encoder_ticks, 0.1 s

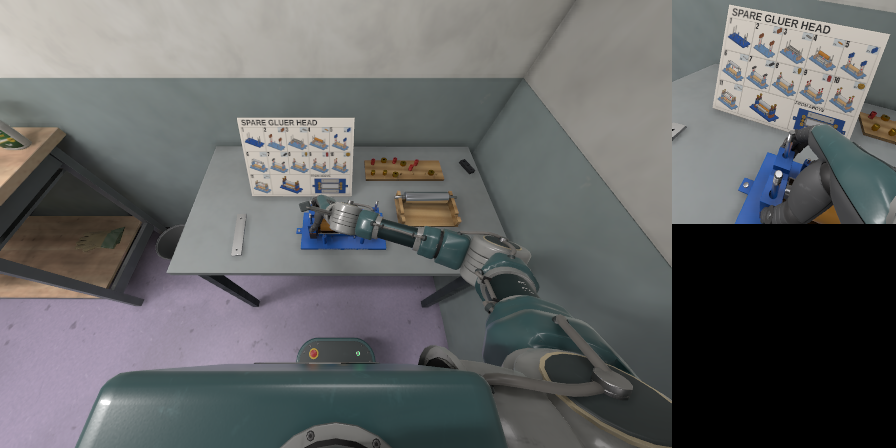R joints 44 29 -78 98 15 -50 92, 520 74 95, 1 47 -88, 100 -2 0, 70, tips 14 2 125, 24 87 126, 6 87 126, -10 43 56, -22 42 51. Torso joints 830. Base. Head 0 60. Camera 121 -3 734, 50 0 -86, 0 -100 0
2545,2376,1156,3163,2217,1480,3094,70,14,2,125,24,87,126,6,87,126,-10,43,56,-22,42,51,830,0,0,2048,2047,2726

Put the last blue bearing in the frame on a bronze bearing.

2544,2376,1156,3162,2218,1480,3094,75,14,-1,124,24,90,126,7,90,125,-10,44,56,-21,41,52,830,0,0,2048,2047,2726
